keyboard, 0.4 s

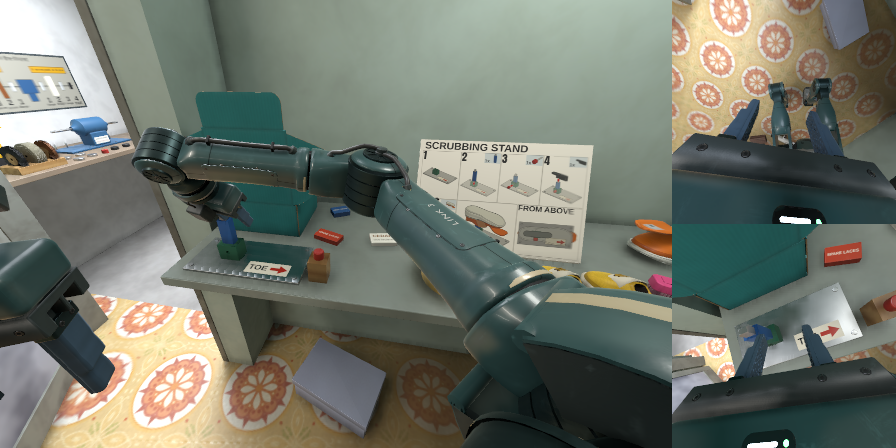R -220 260 466, 10 80 59, 95 10 -31, 50. L -236 210 99, 0 100 1, 96 0 28, 66. Base. Head -35 31. Camera 408, 0 51 86, 100 0 0

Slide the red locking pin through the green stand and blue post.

R> d44 r8 s2 k12 e6 j8
